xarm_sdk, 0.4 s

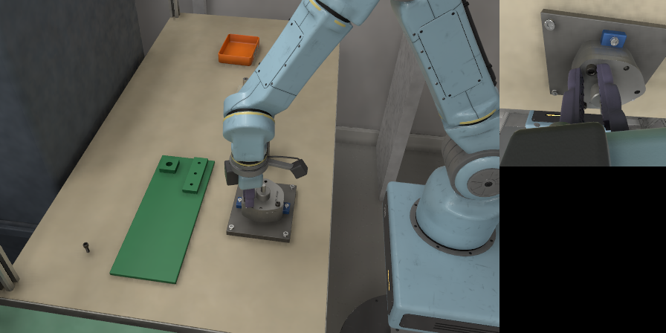R 469 75 62, 0 0 -100, 34 -94 0, 14. Camera 364 689 727, 12 -72 -68, -99 -17 0
arm.set_servo_cartesian([468.9, 75.4, 61.6, 179.9, -0.1, 19.7])
arm.set_gripper_position(165)

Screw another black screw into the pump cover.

arm.set_servo_cartesian([483.3, 72.7, 61.6, 180.3, 0.1, 19.6])
arm.set_gripper_position(134)
